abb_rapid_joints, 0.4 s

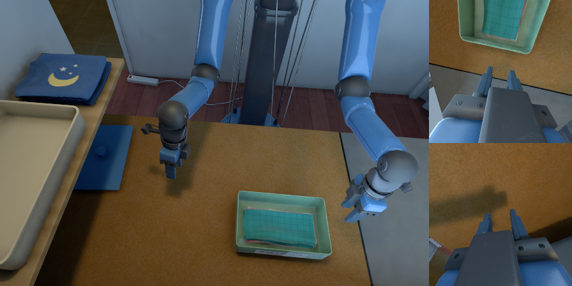R joints 10 24 96 -2 -111 -91, 584 -311 121, 16 -6 -98, 97 -16 17, 42. L joints 1 38 73 5 -104 -90, 671 212 121, 12 -8 -99, -99 0 -12, 35. Torso joints 661. Base. Camera 969 -162 862, -55 -4 -83, -9 100 2
T_ROB_R: MoveAbsJ [9.8,24.2,96.5,-2.2,-110.8,-91.3], vmax, fine, tool0;
T_ROB_R: g_MoveTo 41.6;
T_ROB_L: MoveAbsJ [1.4,38.1,72.5,4.7,-103.6,-90.0], vmax, fine, tool0;
T_ROB_L: g_MoveTo 35.4;
Set_torso [660.8];
Set_base [0.0,0.0,0.0];

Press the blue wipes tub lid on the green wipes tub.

T_ROB_R: MoveAbsJ [18.6,21.1,100.1,-5.9,-107.3,-97.8], vmax, fine, tool0;
T_ROB_R: g_MoveTo 49.6;
T_ROB_L: MoveAbsJ [6.3,39.0,70.2,9.2,-102.9,-94.1], vmax, fine, tool0;
T_ROB_L: g_MoveTo 38.4;
Set_base [0.0,-0.1,0.0];
